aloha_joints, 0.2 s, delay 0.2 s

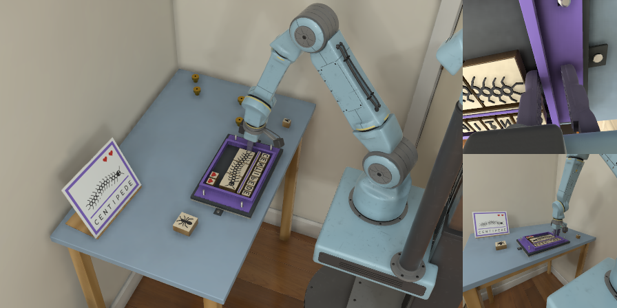R joints 14 36 5 126 -10 14 -8, 481 -70 33, 11 1 -99, 1 -100 0, 21. Torso joints 461. Base. Camera 34 1140 1331, 27 -64 -72, -92 -39 0
[0.243, 0.623, 0.083, 2.202, -0.169, 0.242, -0.145, 0.29, 0.461, 0.000, 0.000, 0.000]

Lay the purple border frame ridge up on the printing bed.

[0.242, 0.603, 0.087, 2.202, -0.171, 0.266, -0.149, 0.30, 0.461, 0.000, 0.000, 0.000]
